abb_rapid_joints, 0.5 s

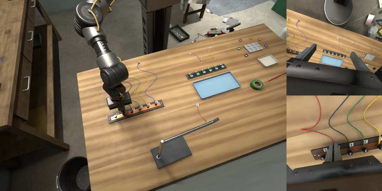R joints 93 46 -123 64 -63 15 116, 569 -510 27, -1 0 -100, 8 100 0, 3. L joints 144 0 -105 124 -44 36 -138, 316 -4 322, 0 0 -100, 0 100 0, 110. Torso joints 721. Base. Camera 947 -507 771, -48 15 -87, 38 93 -5
T_ROB_R: MoveAbsJ [93.3,45.9,-123.2,64.4,-63.1,15.2,115.8], vmax, fine, tool0;
T_ROB_R: g_MoveTo 3.0;
T_ROB_L: MoveAbsJ [144.2,0.0,-105.1,123.6,-44.4,36.2,-138.4], vmax, fine, tool0;
T_ROB_L: g_MoveTo 110.0;
Set_torso [720.6];
Set_base [0.0,0.0,0.0];

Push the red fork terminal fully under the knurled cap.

T_ROB_R: MoveAbsJ [93.4,46.1,-123.0,64.8,-63.2,14.9,115.9], vmax, fine, tool0;
T_ROB_R: g_MoveTo 0.0;
T_ROB_L: MoveAbsJ [144.2,0.1,-105.1,123.7,-44.4,36.1,-138.4], vmax, fine, tool0;
